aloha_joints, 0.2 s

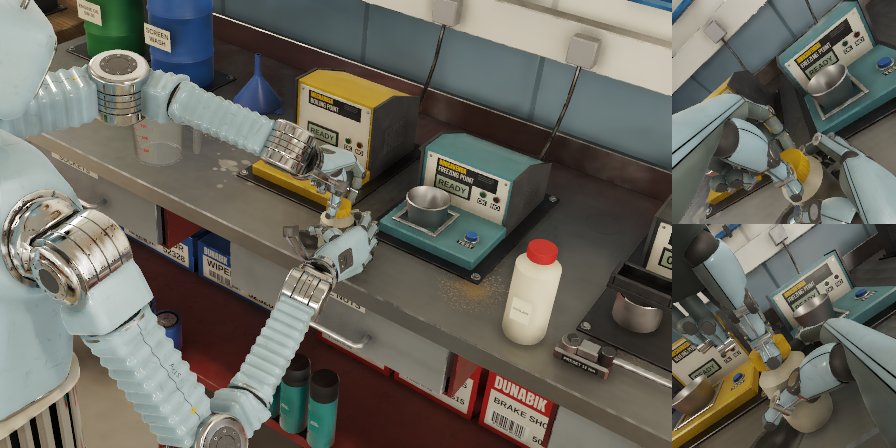R joints 9 28 0 108 44 -30 63, 597 -190 52, 37 88 -29, 93 -38 2, 55, tips 17 56 128, 25 127 127, 7 129 128, -11 130 123, -27 125 106. L joints 103 4 -81 65 48 -83 94, 600 -203 106, 0 1 -100, -99 -13 0, 40, tips 16 -60 127, 25 -117 128, 7 -117 127, -9 -63 71, -21 -60 63. Torso joints 374. Camera -483 -907 950, 69 45 -57, 58 -81 6
[1.796, 0.069, -1.422, 1.129, 0.837, -1.456, 1.640, 0.37, 0.016, -0.060, 0.127, 0.025, -0.117, 0.128, 0.007, -0.117, 0.127, -0.009, -0.063, 0.071, -0.021, -0.060, 0.063, 0.152, 0.491, 0.000, 1.887, 0.761, -0.520, 1.103, 0.51, 0.017, 0.056, 0.128, 0.025, 0.127, 0.127, 0.007, 0.129, 0.128, -0.011, 0.130, 0.123, -0.027, 0.125, 0.106, 0.374]

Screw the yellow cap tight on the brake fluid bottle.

[1.755, 0.267, -1.436, 1.359, 0.837, -1.194, 1.427, 0.20, 0.016, -0.075, 0.126, 0.024, -0.105, 0.126, 0.007, -0.106, 0.125, -0.009, -0.063, 0.068, -0.020, -0.060, 0.059, 0.153, 0.493, 0.000, 1.887, 0.763, -0.522, 1.104, 0.37, 0.016, 0.070, 0.127, 0.024, 0.113, 0.127, 0.007, 0.120, 0.126, -0.010, 0.126, 0.123, -0.027, 0.123, 0.107, 0.374]
